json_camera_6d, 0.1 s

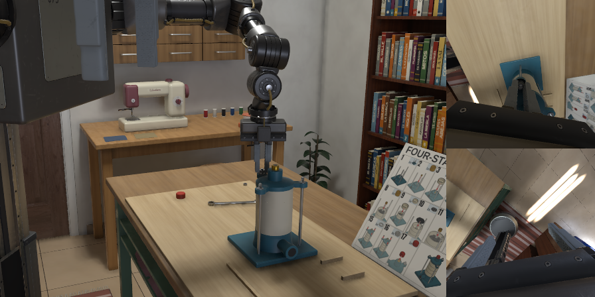R -94 -84 472, 0 97 26, -22 25 -94, 110. L 98 47 1254, 0 96 27, 100 0 -1, 13. Base. Camera 579, 0 -97 -26
{"right": {"position": [-0.094, -0.084, 0.472], "rotation": [0.976, 0.061, -0.211, -0.220, 0.252, -0.942], "gripper": 0.110}, "left": {"position": [0.098, 0.047, 1.254], "rotation": [0.006, -0.267, 0.964, 1.000, 0.002, -0.006], "gripper": 0.013}, "base": [0.000, 0.000, 0.000]}

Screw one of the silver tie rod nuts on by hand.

{"right": {"position": [-0.094, -0.083, 0.472], "rotation": [0.976, 0.060, -0.211, -0.220, 0.252, -0.942], "gripper": 0.110}, "left": {"position": [0.098, 0.047, 1.254], "rotation": [0.489, -0.230, 0.841, 0.872, 0.136, -0.470], "gripper": 0.011}, "base": [0.000, 0.000, 0.000]}
